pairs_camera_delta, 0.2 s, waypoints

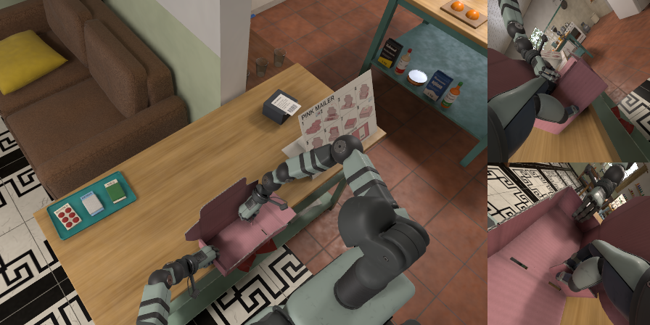R 19 216 1377, -3 57 82, -84 44 -33, 0, tips 13 25 103, 17 35 103, 4 33 103, -10 38 102. L -108 344 1291, 17 37 91, -71 69 -14, 4, tips 13 -34 103, 16 -50 103, 4 -51 104, -10 -52 102. Base. Camera 2120, 5 -55 -83

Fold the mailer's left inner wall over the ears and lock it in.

R: position x=+3 y=+4 z=+0 rotation rx=-0.1 ry=+0.6 rz=+0.8 thumb thumb_x=+1 thumb_y=+33 thumb_z=-17 index index_x=-4 index_y=-21 index_z=-15 middle middle_x=+1 middle_y=-7 middle_z=-5 ring ring_x=+0 ring_y=+0 ring_z=+0 | L: position x=+1 y=-1 z=-1 rotation rx=+0.3 ry=+0.8 rz=+0.7 grip=-4 thumb thumb_x=+4 thumb_y=-27 thumb_z=-16 index index_x=+0 index_y=+13 index_z=-5 middle middle_x=+0 middle_y=+7 middle_z=-4 ring ring_x=+0 ring_y=+4 ring_z=-1 | base forward=+0 left=+0 turn_left=+0.0
